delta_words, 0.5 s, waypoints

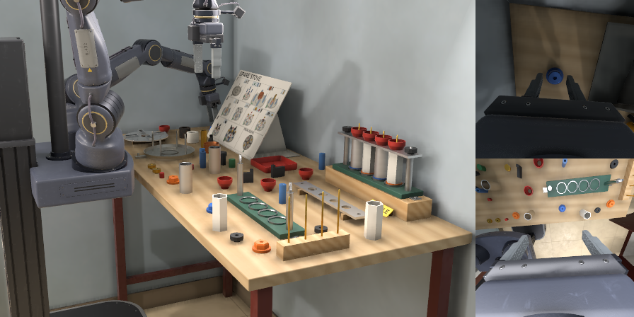R -79 182 1542, 0 100 0, 41 0 -91, 110. L -101 503 2494, 16 98 8, 42 0 -91, 48. Base. Camera 549, 0 26 97, 100 0 0

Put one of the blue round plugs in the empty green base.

R right 0 tipaway 0 L down 25 near 1 tipaway 0 close 40 B500500500
